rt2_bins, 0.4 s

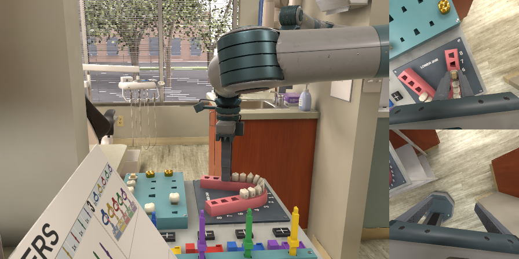R 477 -213 228, 0 0 -100, 0 -100 0, 128. L 551 213 17, 0 0 -100, 23 -97 0, 24. Base. Camera 246 1055 374, 42 -87 -24, -90 -44 0

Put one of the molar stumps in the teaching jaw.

0 128 128 128 128 128 128 0 128 127 128 128 128 128 176 128 128 128
